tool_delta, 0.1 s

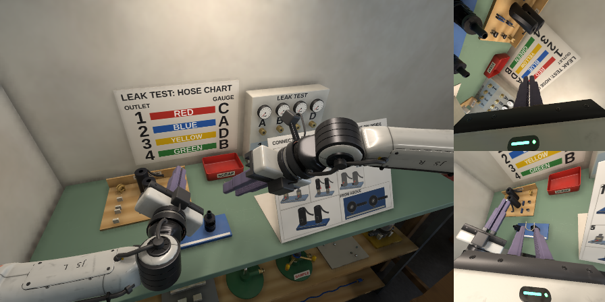R 17 357 363, -58 73 37, 81 51 27, 24. L -125 361 427, -9 15 98, -77 -64 3, 4. Base. Camera 557, 0 56 83, 100 0 0

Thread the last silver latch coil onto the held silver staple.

R521489476512503512494 L480494495499485511501 B500500500
